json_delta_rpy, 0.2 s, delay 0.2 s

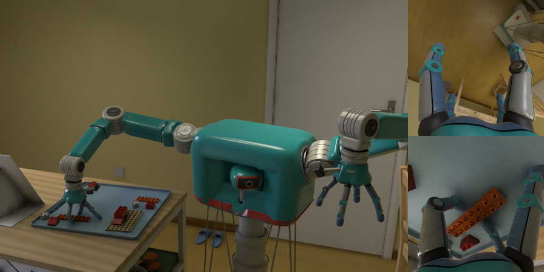R 403 -539 9, 1 -3 -100, 92 40 0, 42, tips 0 -28 111, 96 0 108, 0 27 111, -101 0 104. L 385 448 309, 0 0 -100, 0 -100 0, 126, tips 0 73 123, 73 0 123, 0 -73 123, -73 0 123. Base. Camera 1367 673 779, -80 -53 -29, -55 84 0

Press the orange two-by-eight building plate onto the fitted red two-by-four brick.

{"right": {"position": {"x": -0.1, "y": -0.3, "z": -0.2}, "grip": 0.34}}
